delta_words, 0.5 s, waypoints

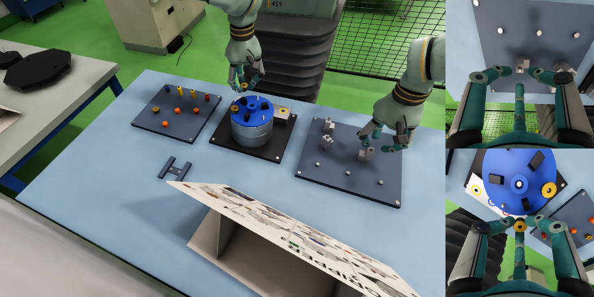R 19 443 571, 0 100 0, -97 0 25, 21, tips 0 -18 146, 17 9 146, -16 9 147. L 347 506 377, 0 100 0, -99 0 -15, 31, tips 0 24 146, 21 -12 146, -20 -12 146. Base. Camera 590, -8 79 60, 99 10 0

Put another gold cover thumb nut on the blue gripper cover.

R right 40 down 6 near 16 ccw 15 close 15t500504498i495497498m505497498 L right 0 open 1t500500500i499500500m500500500
